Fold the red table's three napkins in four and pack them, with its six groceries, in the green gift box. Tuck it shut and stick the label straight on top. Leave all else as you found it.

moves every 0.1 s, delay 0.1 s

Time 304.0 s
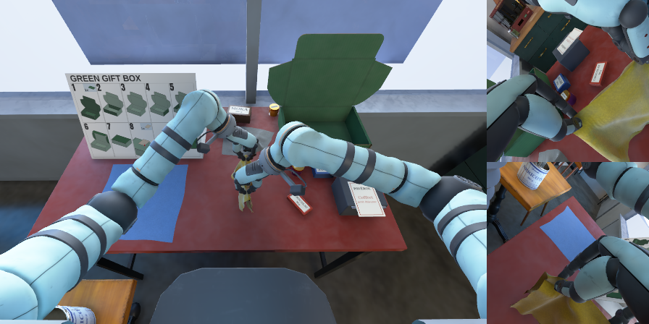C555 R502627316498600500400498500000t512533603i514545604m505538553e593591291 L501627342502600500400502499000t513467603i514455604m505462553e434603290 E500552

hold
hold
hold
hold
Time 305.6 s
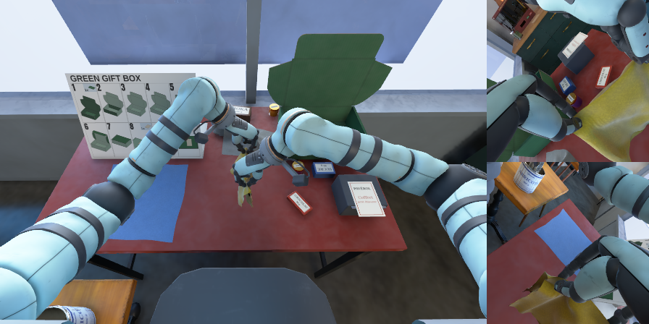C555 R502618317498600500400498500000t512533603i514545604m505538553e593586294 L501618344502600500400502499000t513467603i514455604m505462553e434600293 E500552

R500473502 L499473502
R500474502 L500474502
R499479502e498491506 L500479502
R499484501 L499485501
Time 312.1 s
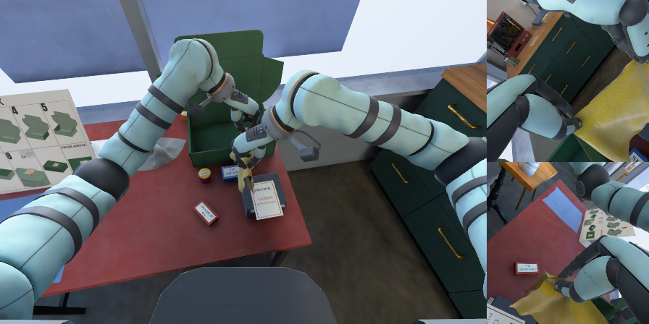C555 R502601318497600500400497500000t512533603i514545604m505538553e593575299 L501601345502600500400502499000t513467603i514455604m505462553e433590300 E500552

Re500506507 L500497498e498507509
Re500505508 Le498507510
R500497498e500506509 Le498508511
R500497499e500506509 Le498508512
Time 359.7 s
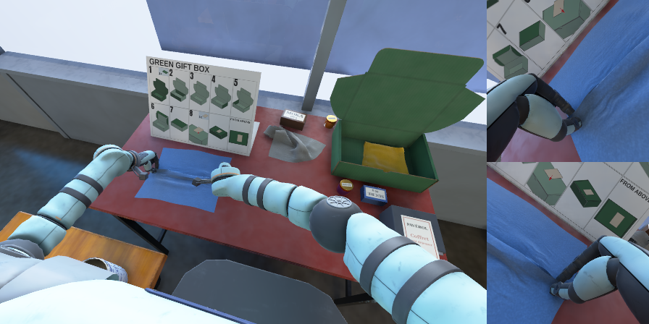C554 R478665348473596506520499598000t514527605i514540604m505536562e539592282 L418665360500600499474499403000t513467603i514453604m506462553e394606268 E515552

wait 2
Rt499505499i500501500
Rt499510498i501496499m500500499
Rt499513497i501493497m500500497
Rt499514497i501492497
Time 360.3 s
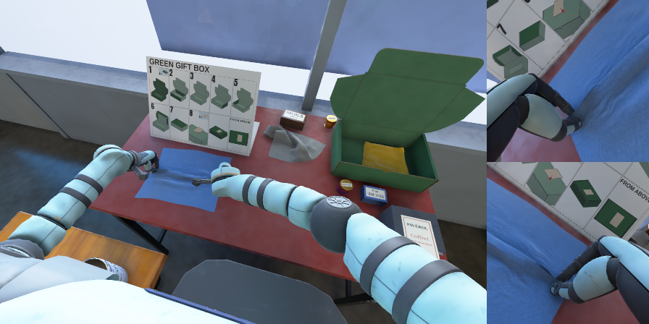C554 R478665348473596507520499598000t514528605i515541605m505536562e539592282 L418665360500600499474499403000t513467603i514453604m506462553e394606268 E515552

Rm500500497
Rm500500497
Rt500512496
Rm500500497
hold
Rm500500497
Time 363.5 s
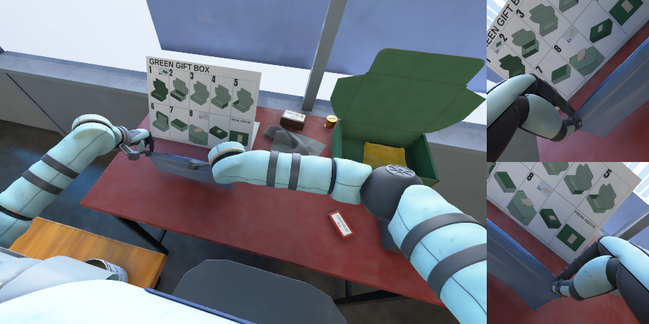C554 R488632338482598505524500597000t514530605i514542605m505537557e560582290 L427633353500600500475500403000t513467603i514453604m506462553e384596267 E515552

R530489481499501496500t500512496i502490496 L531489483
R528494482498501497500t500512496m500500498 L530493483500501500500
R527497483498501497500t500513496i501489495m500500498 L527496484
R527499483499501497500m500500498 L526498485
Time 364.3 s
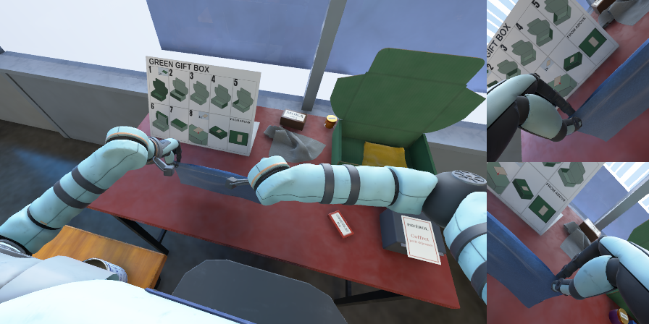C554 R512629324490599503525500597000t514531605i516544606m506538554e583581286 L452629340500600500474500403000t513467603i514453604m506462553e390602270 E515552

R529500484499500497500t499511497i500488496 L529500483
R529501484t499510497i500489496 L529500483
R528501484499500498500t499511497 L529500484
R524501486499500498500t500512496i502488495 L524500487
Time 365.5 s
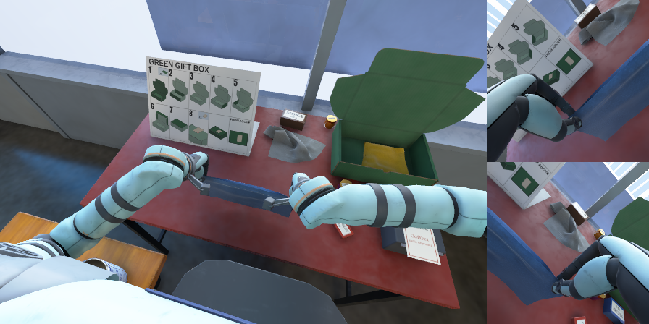C554 R531630314495600502525500597000t513530606i514542605m506537556e601580277 L470630330500600500474500403000t513467603i514453604m506462553e404612272 E515552

Rm500500501
hold
hold
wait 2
R501503499500500499500e498499502 L500503499
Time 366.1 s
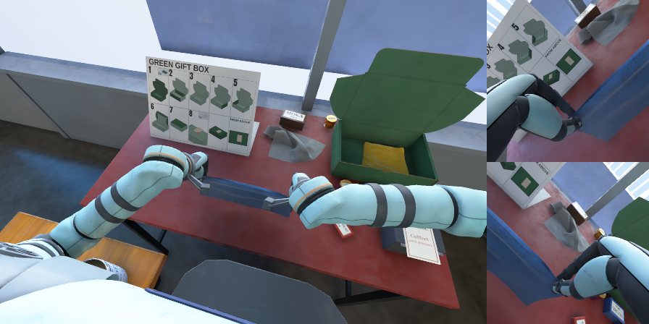C554 R531630314495600502525500597000t513530606i514542605m506537557e601580277 L470630330500600500474500403000t513467603i514453604m506462553e404612272 E515552

R501509499499500498500 L500508499
R500512500499500497500 L501512500
R500514502499500497500 L501514502
R501513504500500498500 L501513504
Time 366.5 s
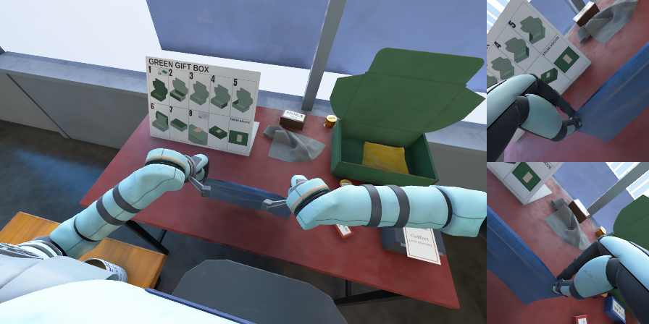C554 R531634314497600500525500597000t513530606i514542605m506537557e599580278 L470634330500600500474500403000t513467603i514453604m506462553e403613271 E515552

R502509505500500498500 L502510505
R503507508500500499500 L503507508
R504507511 L503506511
R504507513498500501500 L504507513498500501500
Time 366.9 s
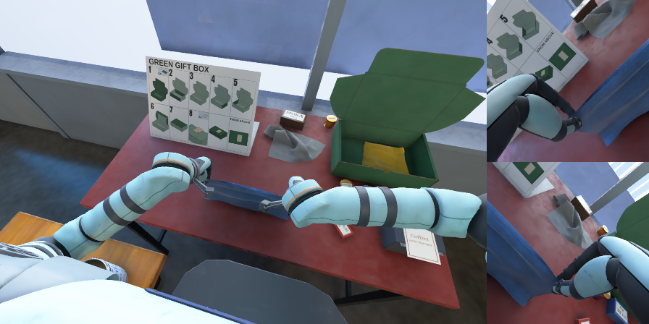C554 R531639317500600500525500597000t513530606i514542605m506537557e598582278 L471639333500600500474500403000t513467603i514453604m506462553e404613272 E515552

R504507515496500501500t500509497 L505507515496500501500
R505508516495500502500t500510497i501492497 L505508516495500501500
R505508517495500502500t501511497i502491497m500500499e498495504 L505508517495500501500
R505509517495500502500t501512496i502491496m500500498e496495505 L505509517494500501500
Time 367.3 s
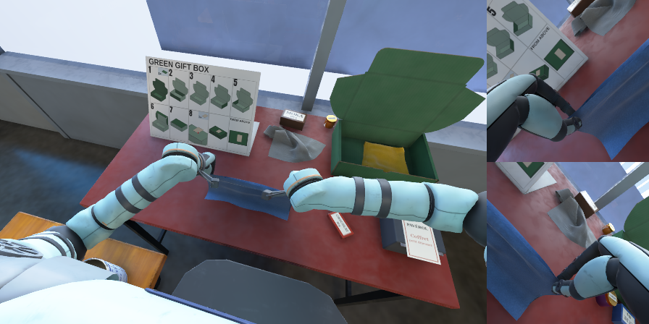C554 R533643324499600494525506597000t513530606i514542605m506537557e597582279 L473643340498600495474494404000t513467603i514453604m506462553e408613277 E515552

R505509516494500501500t501513496i502490496 L505509516494500502500
R505510515494500501500i501489496m500500498 L505510515495500502500
R505511515495500502500m500501498 L504511515495500501500
R505511514495500502500t500511497i501489496 L504511514494500501500
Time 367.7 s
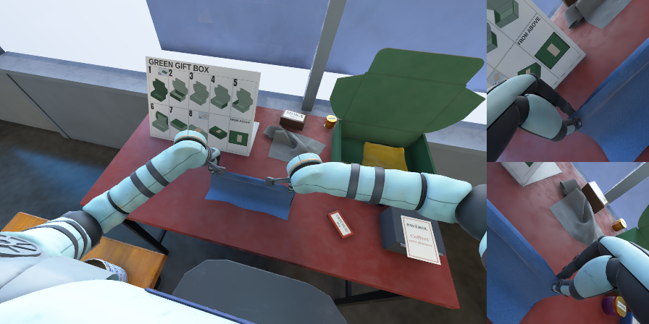C554 R535648331497599485525515596000t513531605i515543606m506537555e595580281 L475648347496599485474485405000t513467603i514453604m506462553e413612285 E515552

R504511514494500502500t501512496i502489495 L504511514494500502500
R504512515494500502500m500500499 L505511514494500502500
R505512515495500502500 L505511515495500501500
R504511514495500501500 L504511515495500501500
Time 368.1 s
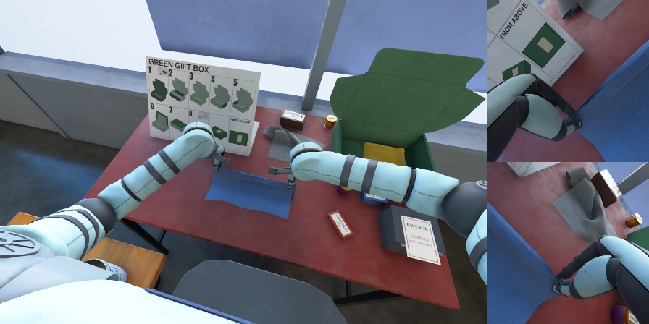C554 R537654338494597476525525594000t514531605i516543605m506538554e590582282 L477654353493597476475475407000t513467603i514453604m506462553e420611291 E515552

R504511514495500501500 L504511514495500502500
R504511514495500502500 L504511514496500502500
R504510514496500502500 L505510514496500501500
R504508511497500501500 L504508511496500501500
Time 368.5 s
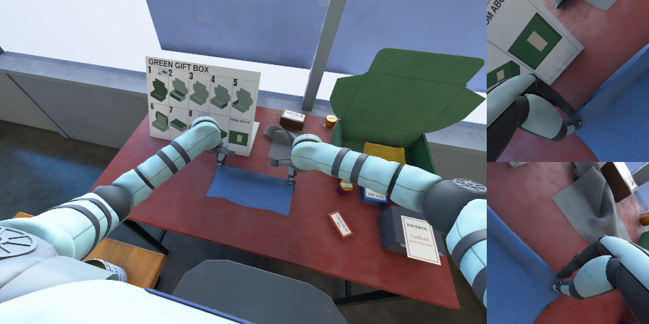C554 R539659344491594467524534591000t514531605i516543605m506538553e584584284 L478660360491594468476467409000t513467603i514453604m506462553e427608297 E515552

R503506507498500500500 L503505507
R501502503499500500500t500510497i500489496 L501502503
R500499500t499508498i499492497m500500501 L500499500500500500500
Rt499507498m500500502
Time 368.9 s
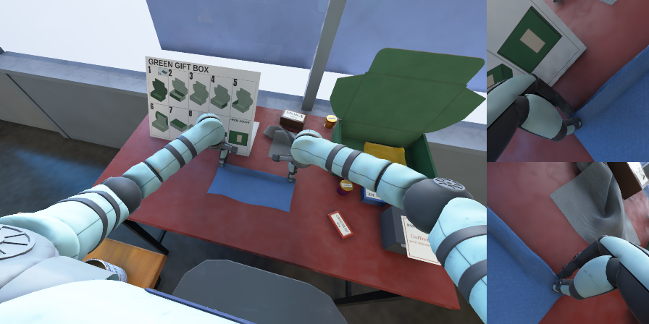C554 R540663348491593463523538590000t514531605i516543606m506538553e578585285 L479663364490593464476463410000t513467603i514453604m506462553e431606301 E515552

Rm500500503
hold
hold
Rt501505498i501495498m500499502 Lt500499500i500501500m500500501
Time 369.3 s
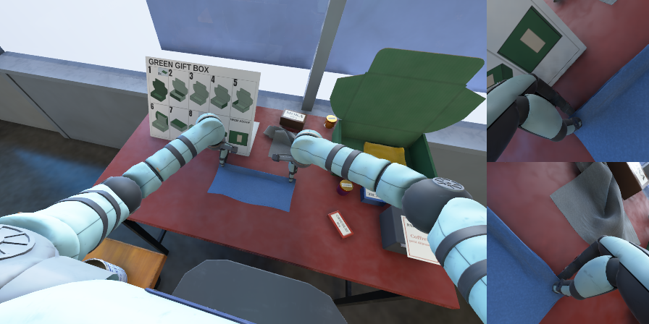C554 R540663348490593464523538590000t512531605i514543605m506537556e578585285 L479663364490593464476463410000t513467603i514453604m506462553e431606301 E515552

R501498500t501498499i500503500m500499504 L501498500t500505501i500495501m500500502
R501498501t500491499i499513500m500500505 L501498501t499511502i499490502m500500505
R501498501t500490500i499515500m500500505 L501498501t499513501i499489501m500501507
R501497501t500490500i499514500 L501498501i499492501
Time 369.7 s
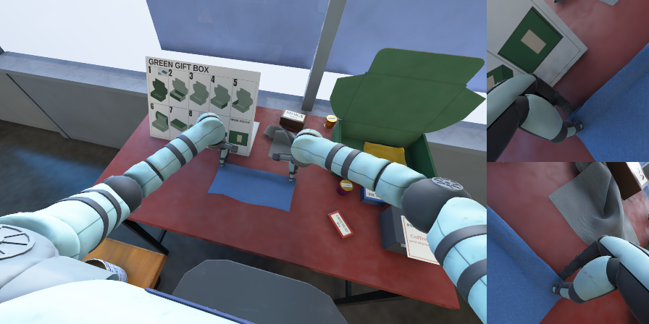C554 R540663349490593464524538590003t513527604i514549605m506537560e578585286 L480663364490593464476463410005t513472604i513448605m506462556e432606301 E515552

R501497501t500495500i499507500 L501497502t500505500m500501504
R501498501 L501497502m500500503
R501498502 L501498501
L501498501
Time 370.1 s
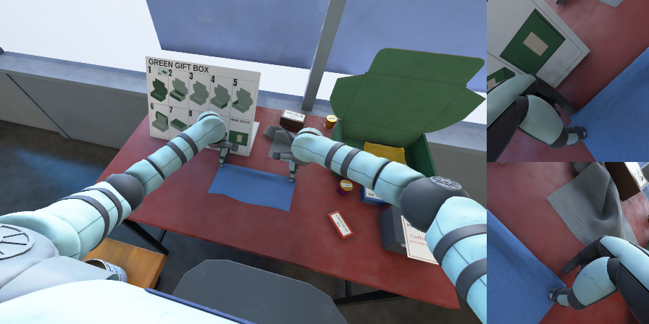C554 R540662350490593464524538590015t513520605i513559605m506537562e577585286 L480663366490593464476463410014t512480604i513442605m506463562e433606302 E515552

R500498500
R501498500 L501498500
hold
L500498499
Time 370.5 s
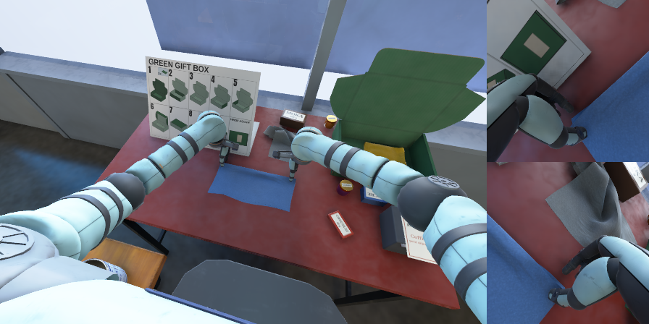C554 R540662350491593464523538590015t513520604i513559605m506537562e576584286 L480663366490593464476463410015t512480604i513442605m506463562e433605303 E515552

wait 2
R500495499501500500500t500494500i500505500 L500495499501500500500t500506500i500494500
R501491501502499500500t500490500i500510500 L500490500502501500500t500510500i500490500
R501486502504498499500 L501485502503502499500
R500482502505497499500 L501481503504503498500i500494500
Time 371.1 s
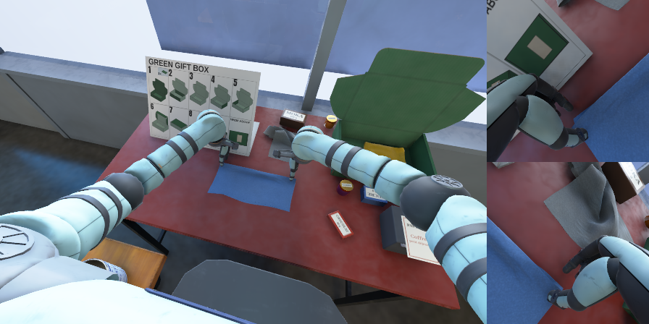C554 R540661351491593465523537590018t513518605i513561605m506537562e577584286 L480661366490593465476464410018t512482604i513439606m506463562e432605303 E515552

R500482501505496499500 L501481502505504499500
R500485501505496499500 L501484501506504499500
R498489499505493500500 L501489500505508498500
R496492496505487500500e510496499 L502493499503513497500
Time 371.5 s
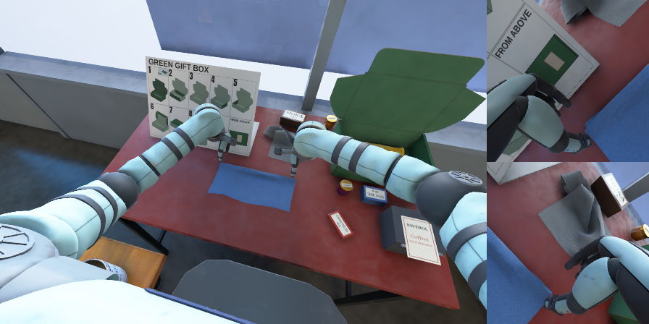C554 R541654352494596472519529594030t513511604i513569605m506537562e582581286 L481654368490596473470471409029t512489604i513432606m506463563e429605302 E515552

R495495494504484501500e510497498 L503495497503516497500
R492496492504483501500 L505495496503516497500
R490496489504483501500 L507495495503516497500
R488496487504484501500 L508496494503517497500
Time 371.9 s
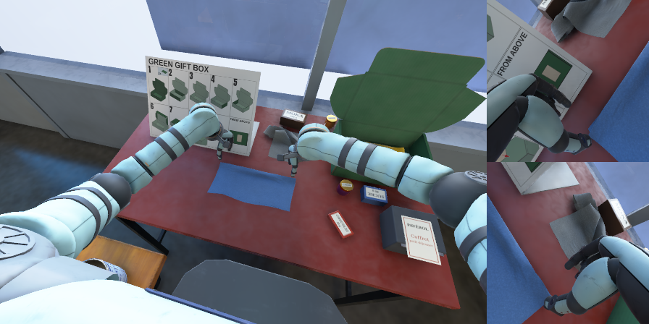C554 R538652351499598478497522597030t513510604i513569605m506537562e587580285 L482652368489597480449477417030t512490604i513432606m506463563e426604302 E515552

R487496486504484501500 L509496494503517497500
R486497485504483501500 L510497494503517497500
R485497485503483501500 L511497493504516497500
R484497485503484501500 L511497493504516497500
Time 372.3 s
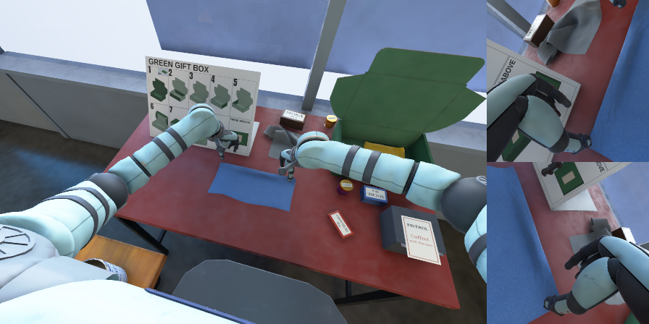C554 R532651345503599485472516595030t513510604i513569605m506537562e590580283 L486651366489599487428483432030t512490604i513432606m506463563e425604302 E515552

R484498486504484501500 L511497493503517497500
R485498487504483501500 L511498493503517497500
R485499489503483502500 L511498494502516498500
R485499490502483502500 L511499494501516498500
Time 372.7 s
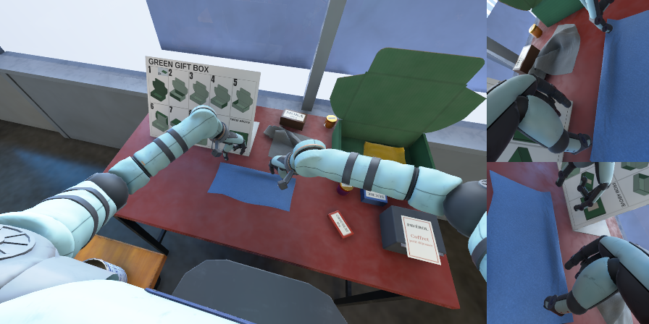C554 R525651340505599491449510585030t513510604i513569605m506537562e592581282 L491651364491599495413490452030t512490604i513432606m506463563e425604302 E515552

R485500491502483502500 L512500493501517497500
R484501492502483502500 L512501493500517497500
R483502492501483502500 L513502493500517498500
R483502492501483502500e489496507 L513503493500517498500
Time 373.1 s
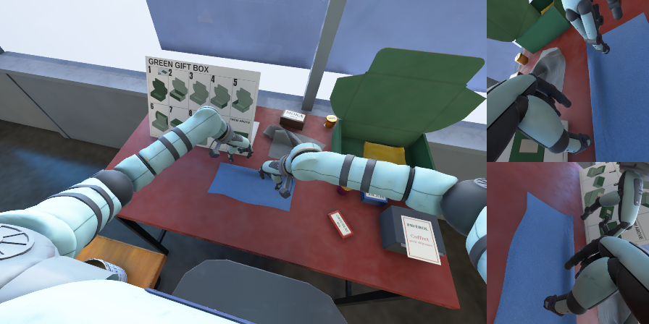C554 R518651336504600496428506569030t513510604i513569605m506537562e590581283 L496651361494600498403494476030t512490604i513432606m506463563e428603304 E515552

R483504492501484502500 L514503493500517498500
R481504493501484502500 L514503493501517498500
R481505493501483502500 L515505491501517498500
R480505493502482502500 L515506492500517498500
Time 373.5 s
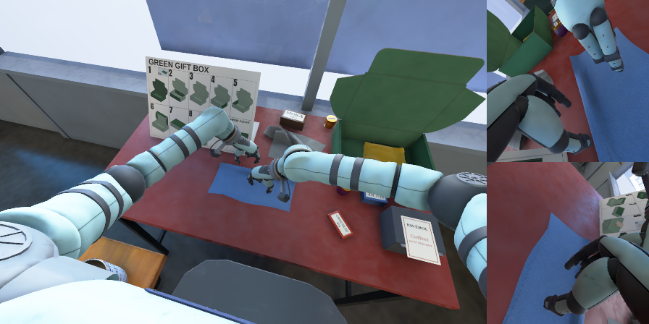C554 R510654334502600498413503549030t513510604i513569605m506537562e585581285 L502654359497600499400497502030t512490604i513432606m506463563e434602306 E515552

R483505494502485502500 L513505493500514498500
R487504496501489501500 L511503494500511498500
R492502497500493500500 L507501495500507499500
hold
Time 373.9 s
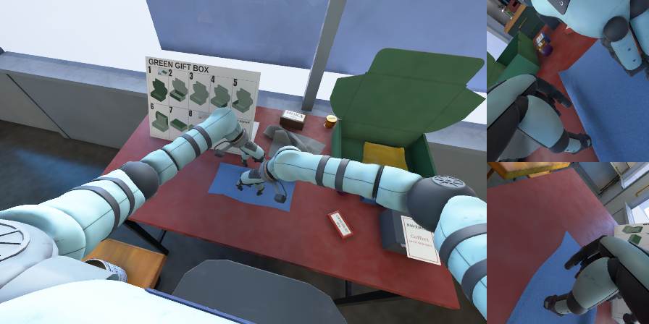C554 R503657332500600500404500528030t513510604i513569605m506537562e578584286 L508657356500600500403500524030t512490604i513432606m506463563e442601307 E515552

hold
L500499499
R501500499 L500501499
R501502499 L501502500
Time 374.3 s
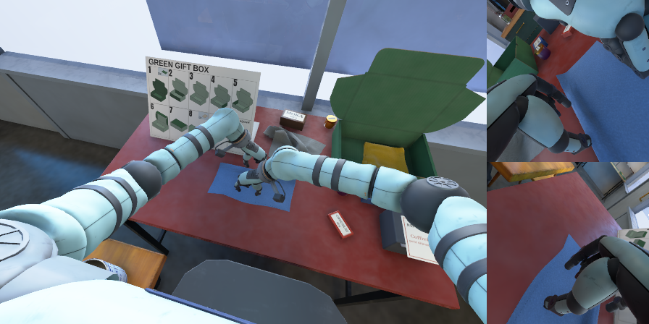C554 R502657332500600500403500526030t513510604i513569605m506537562e577585286 L508657356500600500403500526030t512490604i513432606m506463563e443601308 E515552

R501504499 L501504500501500501500
R501505499 L501505499
R502506500 L501506499
R502506500 L501506500
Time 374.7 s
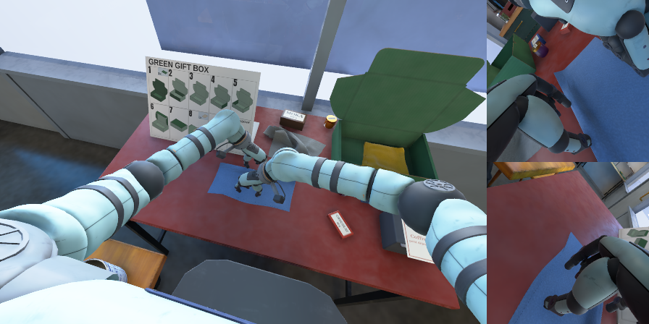C554 R502659332500600500403500526030t513510604i513569605m506537562e576586285 L509659356499600500403499526030t512490604i513432606m506463563e444601308 E515552

R501506499 L500506500
R500506499 L500506499
R499505499 L501506499
R500505499 L500506499
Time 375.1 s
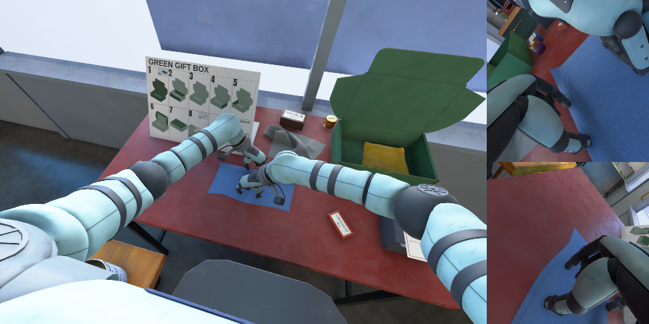C554 R503663332500600500403500526030t513510604i513569605m506537562e575588284 L509663356499600500403499526030t512490604i513432606m506463563e447601307 E515552

R501504498 L500504499
R500503498 L500502499
R500501499 L500501499
hold
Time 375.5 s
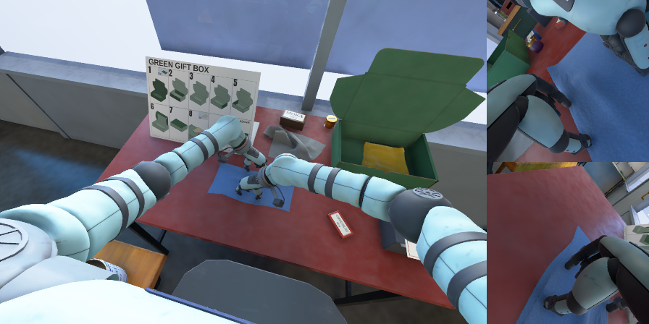C554 R503665332500600500403500526030t513510604i512569605m506537562e574590284 L509665357500600500403500526030t512490604i513432605m506463563e448601307 E515552

hold
Rt500506500i500495500 Lt500494500i500505500
hold
hold
Rt501505500i501495500 Lt500495500i500505500
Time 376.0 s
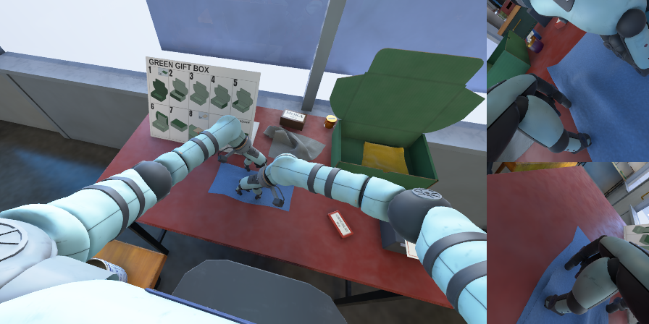C554 R503665333500600500403500526027t512512605i512567605m506537562e574590284 L509665357500600501403500526027t512488604i513433605m506463563e449601308 E515552

Ri501495500 Li500506500
Rt501504500i501495500 Lt500496500
Rt500504500i500495500 Lt500496500i500506500
Rt500505500i500495500 Lt500496500i500506500
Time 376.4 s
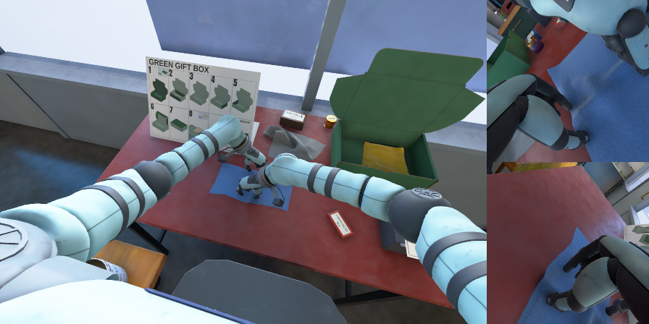C554 R503665333500600500403500526022t512516605i513562605m506537562e574590284 L509665357500600501403500526021t512484604i512438606m506463563e448601308 E515552

Ri500495500 Lt500496500i500506500
Rt501505500i500494500 Lt500496500i500507500
Rt501505500i500494500 Lt500496500i500507500
Rt501505500i500494500 L499502499500500501500t500495500i501507500
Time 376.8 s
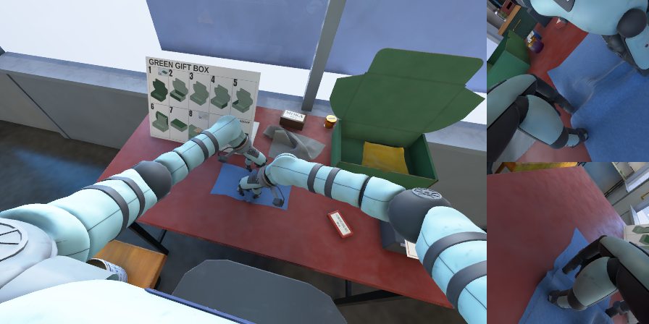C554 R502665333500600500403500526016t512519605i512558606m506537562e574590284 L509665357500600501403500526016t512482605i512443606m506463563e448601308 E515552

Rt501506500i501493500 Lt500495500i501508499
Rt501506500i501493500 Lt500495500i501509499
Rt501506500i501493500 Lt500495500i501508499
Rt500506500i501492500 Lt500495500i501507500
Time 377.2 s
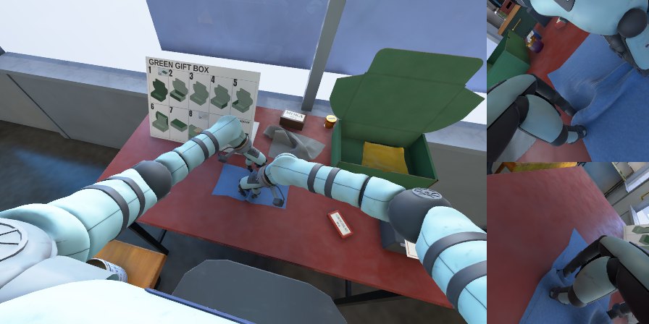C554 R502665333500600500403500526009t512523605i513553606m506537562e574590284 L509665357499600501403499526010t513478605i513448606m506463563e449601308 E515552

Rt500506499i501492499 Lt500494500i500501500
Rt500506500i501492499 L499502499t500493499i500501499
Rt500506499i501492498 Lt500493500
Rt501503500i501496499 Lt500495499i501503499
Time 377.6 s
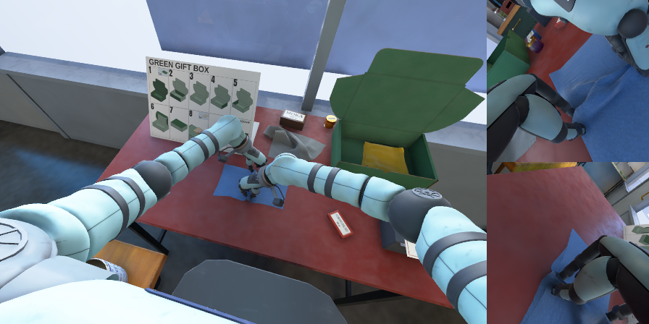C554 R502664333500600500404500526002t512528605i513547606m506537562e574590284 L509665357499600501403499526006t513475605i513449606m506463563e449601308 E515552

Rt501507498i501491497 Lt500494498i501509498m500500499
Rt501511497i502487496m500500497 Lt501490497i502512497m500500497
Rt502512496i503486495 Lt501489496i502513496
Lm500500497
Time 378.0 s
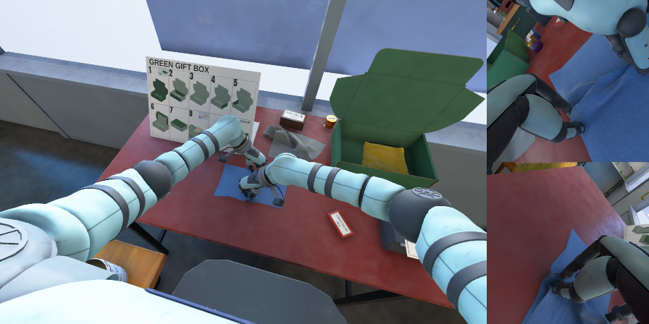C554 R503665333500600500403500526000t512530605i514546606m506537561e574590284 L509665357499600501403499526001t513472605i514455605m506463561e449601308 E515552

Ri502487495m500500497 Lm500500497
hold
Rm500500497 Lm500500497
Rm500500497
Lm500500497
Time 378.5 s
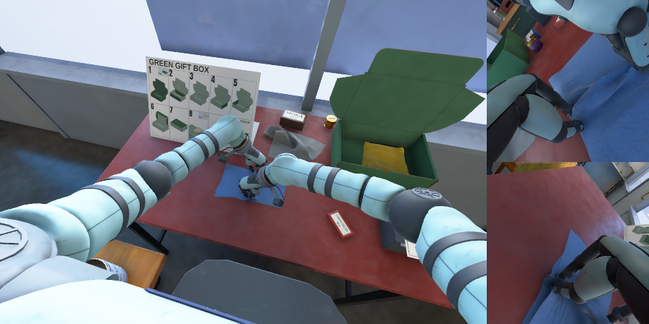C554 R502665333500600500403500526000t512530604i514545606m506537557e574590284 L509665357499600501403499526000t513471604i514457604m506463557e449601308 E515552

R501499499m500500498 L500499499
R501497499m500500498 L500496499m500500498
R501492499 L500492498m500500498
R500487499m500501498 L500487498m500499498
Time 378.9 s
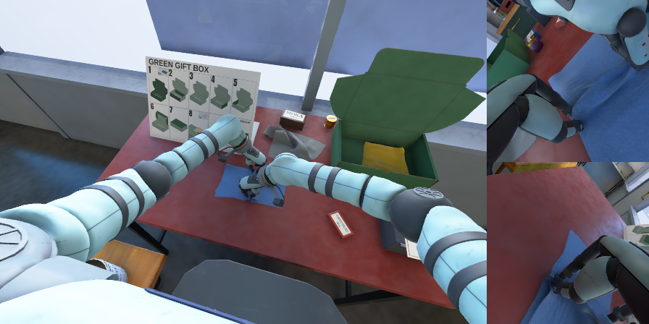C554 R503664332500600500403500526000t512530604i514545606m506537554e574590284 L509664357499600501403499526000t513470604i514457604m506463554e448601308 E515552

R500485498 L500484498
R500485498e505489505 L500484497
R500486499 L500486498
R500489499 L500490499
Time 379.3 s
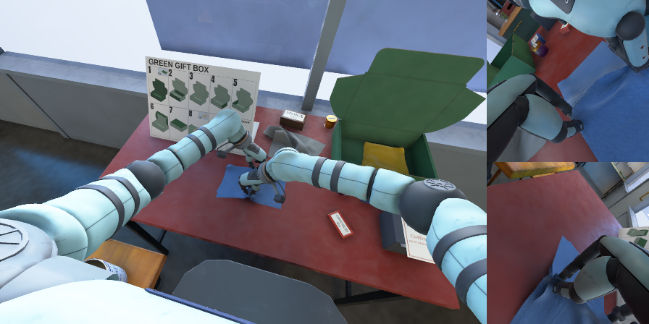C554 R503658332500600500403500526000t512530604i514545606m506538553e577586285 L509658356499600501403499526000t513470604i514457604m506462553e445601308 E515552

R500493499 L500493499
hold
hold
R500498498
hold
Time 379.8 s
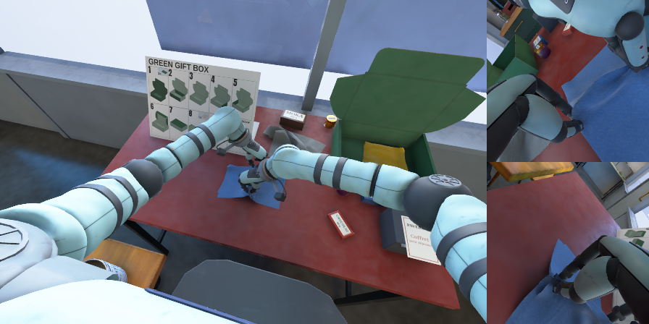C554 R503656332500600500403500526000t512530604i514545606m506538553e578584286 L509656356499600501403499526000t513470604i514457604m506462553e444601308 E515552

hold
hold
R501494499 L500494499
R501489499 L500489499
R501483498 L501483498
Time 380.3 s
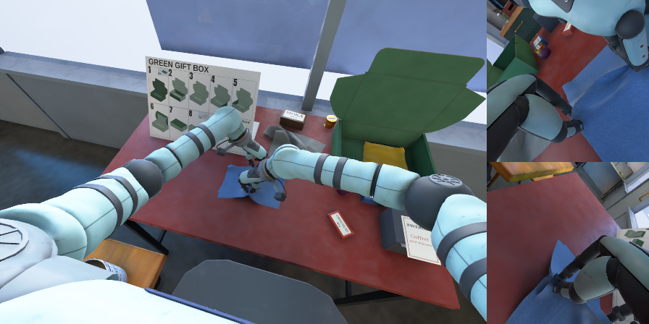C554 R503655332500600500403500526000t512530604i514545606m506538553e578583286 L509655356499600501403499526000t513470604i514457604m506462553e443601308 E515552

R500479498 L501478498
R500477497 L500476498
R501475497 L501476498
R502474496 L501475497500500499500
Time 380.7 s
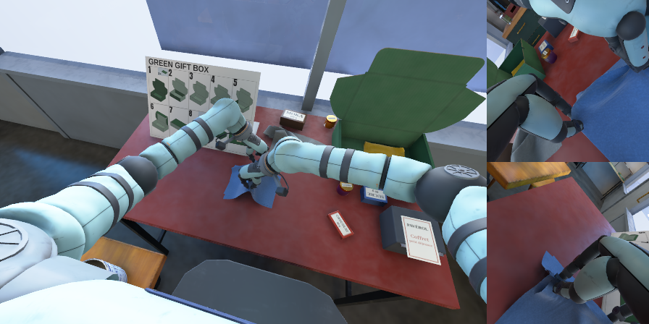C554 R503647332500600500404500526000t512530604i514545606m506538553e581578288 L509647356499600501403499526000t513470604i514457604m506462553e440599310 E515552

R503473496 L502473497
R503473495 L503472495
R503472493 L504471493
R504471492 L504471492
